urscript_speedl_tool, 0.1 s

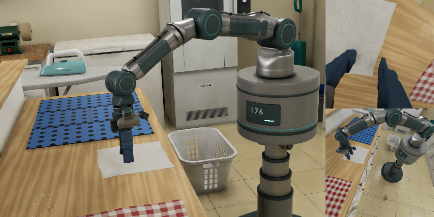R -147 582 1265, 2 100 -9, 24 -9 -97, 58. Camera 1459, -2 31 95, 100 6 0

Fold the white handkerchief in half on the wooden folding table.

speedl(in_tool([-0.007, 0.014, 0.117, 0.01, 0.01, 0.10]), a=5)
rq_move(90)
